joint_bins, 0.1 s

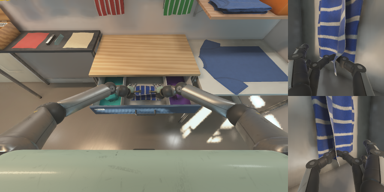R joints 43 33 -72 84 -34 -39 100, 617 -103 710, 48 21 -85, 87 1 50, 0, tips 0 -8 142, 23 78 145, 0 5 144, -23 78 145. L joints 44 30 -73 82 -33 -39 102, 621 87 705, 48 -20 -85, -87 -1 -49, 0, tips 0 7 142, 23 -78 145, 0 -5 144, -23 -78 145. Torso joints 739. Base. Head 0 57. Camera 125 0 1451, 54 0 -84, 0 -100 0

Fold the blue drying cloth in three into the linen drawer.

129 126 131 124 119 130 131 0 128 128 128 128 128 128 128 128 128 128 128 128 129 126 131 124 119 130 131 0 128 128 128 128 128 128 128 128 128 128 128 128 128 128 128 128 128 128
